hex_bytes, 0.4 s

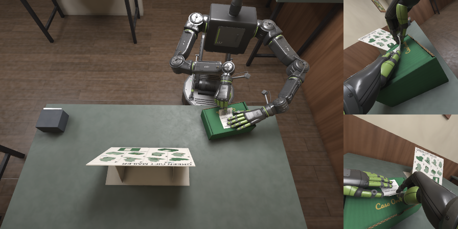R 299 882 487, 12 85 -52, -47 -41 -78, 0, tips 13 43 123, 20 51 125, 6 45 63, -10 43 56, -22 42 51. L 400 958 448, -33 94 -9, 91 34 24, 32, tips 55 -104 74, 27 -146 94, 5 -157 98, -18 -147 94, -40 -124 84. Base. Camera 1763, 1 89 46, 100 -1 0

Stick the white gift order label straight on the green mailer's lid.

7DE8147E78937907E1FF97AD77983880F8A48468008008008008008008008008007FB805803800800800D318008008008038228268008008007F88128257FD81380F800800800
